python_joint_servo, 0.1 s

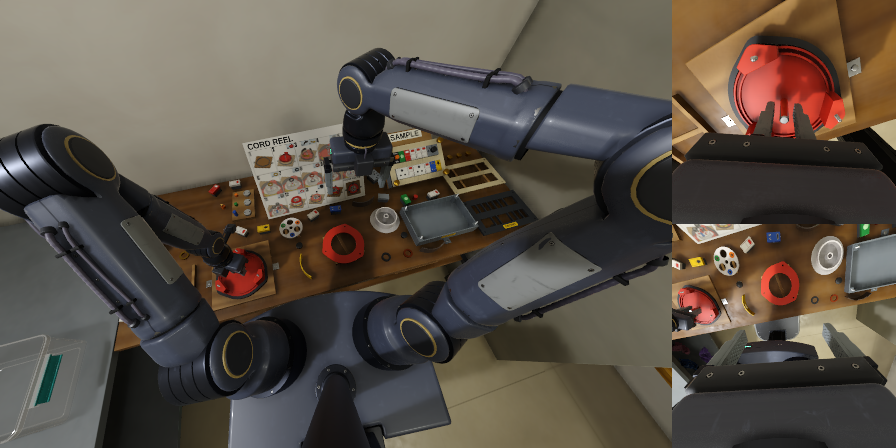R joints -24 10 8 101 -19 80 37, 361 -110 1187, 0 0 -100, 0 -100 0, 110. L joints 2 40 -20 128 -40 10 -1, 329 277 851, 0 0 -100, -40 -92 0, 26. Torso joints 591. Base. Camera 38 -10 1588, 49 -8 -87, -16 -99 0
right.servo_j([-0.415, 0.170, 0.138, 1.769, -0.324, 1.404, 0.639])
right.gripper.move(0.110)
left.servo_j([0.031, 0.699, -0.353, 2.235, -0.691, 0.173, -0.025])
left.gripper.move(0.026)
torso.move(0.591)
base.move(0.000, 0.000, 0.000)

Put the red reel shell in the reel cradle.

pass
